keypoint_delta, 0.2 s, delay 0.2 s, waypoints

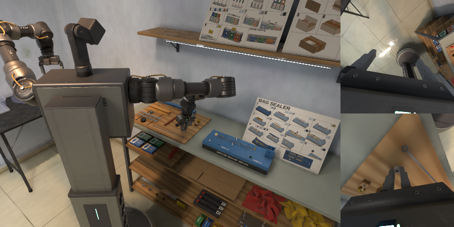R 84 828 1173, -9 98 19, -91 0 -41, 16. L -755 506 1330, 0 100 0, 100 0 3, 110. Base. Camera 864, 0 52 86, 100 1 0

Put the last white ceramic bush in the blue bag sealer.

R560462463495501497503501501 L500500500 B500500499
